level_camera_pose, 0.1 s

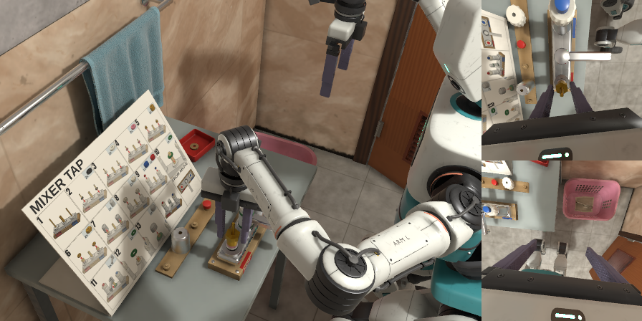R 267 673 1026, 0 100 0, 45 0 89, 128. L 20 841 657, 0 100 -1, 96 0 -27, 42. Camera 942, 3 69 73, 100 -4 0
R567668506500600500545500589128 L505710414500600499596500473042

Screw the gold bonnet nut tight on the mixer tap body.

L505710414500600499596500473002
